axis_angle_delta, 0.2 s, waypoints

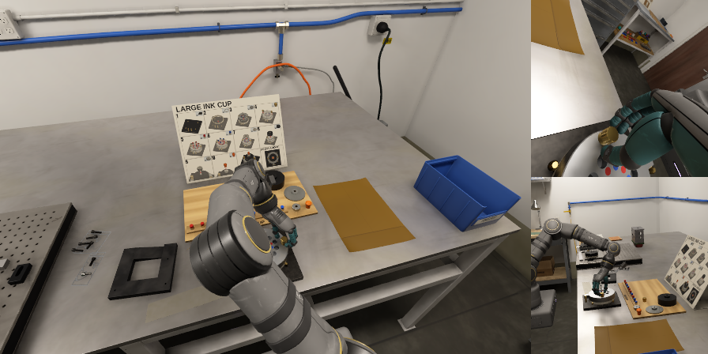R 413 -25 74, 0 0 -100, -82 -57 0, 25, tips 11 21 104, 20 59 105, 6 59 105. Base. Camera 22 136 661, 73 -21 -65, -27 -96 0

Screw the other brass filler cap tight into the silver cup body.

position: 0.9 -0.2 1.9; rotation: -0.01 0.00 1.00 5.5; gripper: 2.8; thumb: 0.1 -0.2 0.0; index: 0.0 0.0 0.0; middle: 0.0 0.1 0.0
